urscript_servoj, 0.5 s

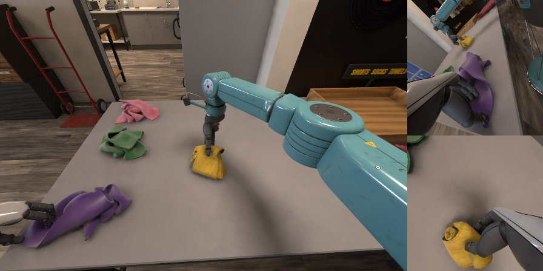R joints 97 -3 -89 38 94 -94 46, 548 -17 868, -74 6 -67, 67 -5 -74, 13, tips 15 31 125, 21 60 126, 4 59 126. L joints 94 114 -103 122 115 -47 -59, 316 421 838, 0 -1 -100, -64 77 0, 42, tips 15 -18 125, 21 -75 126, 4 -75 125. Torso joints 220. Base. Head 0 43. Camera 188 0 1279, 73 0 -68, 0 -100 0
servoj([1.6949, -0.0464, -1.5587, 0.6624, 1.6467, -1.6474, 0.7947]) # right
rq_move(220) # right
set_thumb([0.015, 0.031, 0.125]) # right
set_index([0.021, 0.060, 0.126]) # right
set_middle([0.004, 0.059, 0.126]) # right
servoj([1.6383, 1.9860, -1.7915, 2.1332, 2.0091, -0.8179, -1.0271]) # left
rq_move(143) # left
set_thumb([0.015, -0.018, 0.125]) # left
set_index([0.021, -0.075, 0.126]) # left
set_middle([0.004, -0.075, 0.125]) # left
set_torso([0.220])
set_base([0.000, 0.000, 0.0000])
set_head([0.0001, 0.7489])

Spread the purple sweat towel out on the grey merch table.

servoj([1.6953, -0.0498, -1.5587, 0.6566, 1.6468, -1.6484, 0.7921]) # right
rq_move(255) # right
set_thumb([0.015, 0.034, 0.125]) # right
set_index([0.021, 0.058, 0.124]) # right
set_middle([0.004, 0.058, 0.125]) # right
servoj([1.6368, 1.9811, -1.8023, 2.1250, 2.0120, -0.8104, -1.0379]) # left
rq_move(155) # left
set_thumb([0.015, -0.022, 0.125]) # left
set_index([0.021, -0.072, 0.125]) # left
set_middle([0.004, -0.073, 0.126]) # left
set_base([0.000, 0.000, 0.0001])
